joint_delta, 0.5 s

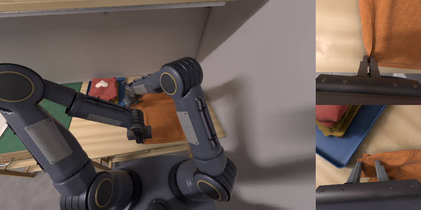R joints -39 57 -11 86 -10 26 -1, 525 108 819, 29 24 -93, 65 -76 0, 33. L joints -5 37 37 133 -56 46 87, 272 51 820, 0 -1 -100, -2 -100 1, 4. Torso joints 447. Base. Head -7 54. Camera 45 -8 1451, 58 -7 -81, -12 -99 0

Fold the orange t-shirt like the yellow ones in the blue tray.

R503505501502499491499499 L501500500499500500499502 B500500500
